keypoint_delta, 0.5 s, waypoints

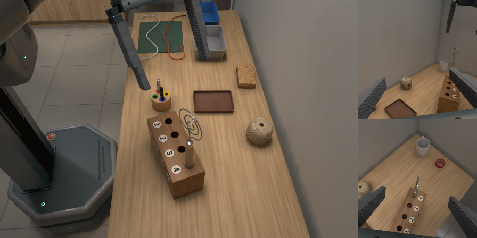R -9 334 393, 29 87 -39, -80 -1 -60, 128. L -74 402 773, 66 19 -73, -70 -19 -68, 128. Camera 738, -1 78 63, 100 1 0

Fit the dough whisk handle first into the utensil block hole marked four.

done
